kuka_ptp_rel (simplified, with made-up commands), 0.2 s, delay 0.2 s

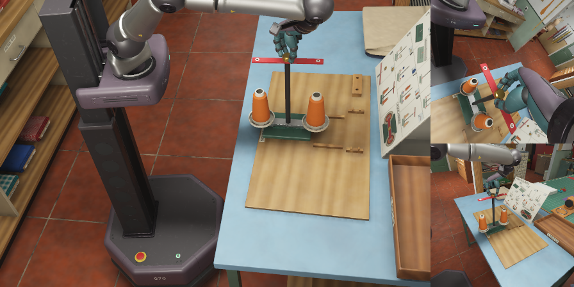R joints 41 47 43 64 1 100 -122, 530 -95 299, 0 0 -100, -48 88 0, 26, tips 15 26 125, 24 66 126, 6 67 125, -10 40 66, -21 39 59. Torso joints 774. Base. Camera 465 -1248 1186, -10 68 -73, 99 3 -11

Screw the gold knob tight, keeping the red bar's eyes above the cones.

PTP_REL {A1 3.74, A2 -4.18, A3 -1.22, A4 6.32, A5 5.77, A6 -9.99, A7 8.87}
GRIP(7.9)
SET_thumb({thumb_x 0.0, thumb_y -1.7, thumb_z -0.8})
SET_index({index_x -0.6, index_y 1.5, index_z -0.6})
SET_middle({middle_x 0.0, middle_y -3.6, middle_z 0.1})
